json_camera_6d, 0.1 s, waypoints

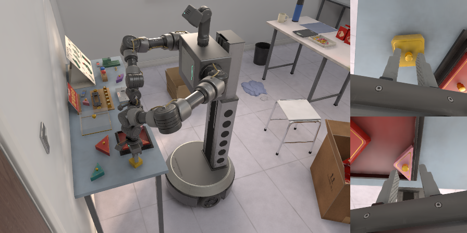R -231 34 1577, 0 78 63, -58 -51 63, 36. L -212 220 1395, 0 77 64, -45 -57 69, 28. Base. Camera 1096, 0 -78 -63
{"right": {"position": [-0.231, 0.034, 1.577], "rotation": [-0.811, 0.367, -0.455, -0.585, -0.513, 0.628], "gripper": 0.036}, "left": {"position": [-0.212, 0.220, 1.395], "rotation": [-0.895, 0.283, -0.345, -0.446, -0.569, 0.691], "gripper": 0.028}, "base": [0.000, 0.000, 0.000]}

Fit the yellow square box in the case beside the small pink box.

{"right": {"position": [-0.254, -0.024, 1.613], "rotation": [-0.886, 0.293, -0.359, -0.463, -0.561, 0.686], "gripper": 0.036}, "left": {"position": [-0.212, 0.221, 1.396], "rotation": [-0.888, 0.288, -0.358, -0.459, -0.561, 0.689], "gripper": 0.000}, "base": [0.000, 0.000, 0.000]}
